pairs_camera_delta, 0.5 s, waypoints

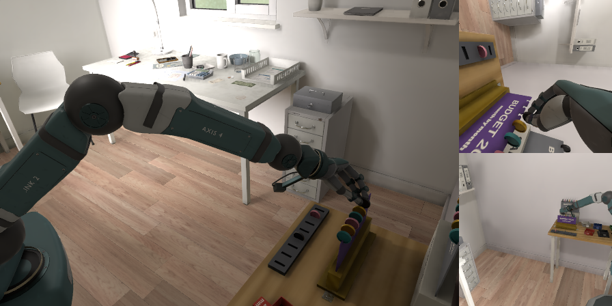R 301 104 731, 66 75 1, 55 -49 67, 0, tips 16 40 124, 21 56 125, 4 54 125. Base. Camera 659, -5 -85 -52

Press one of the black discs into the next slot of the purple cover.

position x=+2 y=+11 z=+7 rotation rx=-0.3 ry=+0.1 rz=-0.5 grip=-1 thumb thumb_x=+1 thumb_y=+14 thumb_z=-5 index index_x=-1 index_y=-8 index_z=-3 middle middle_x=+0 middle_y=-6 middle_z=-3 | base forward=+0 left=+0 turn_left=+0.0
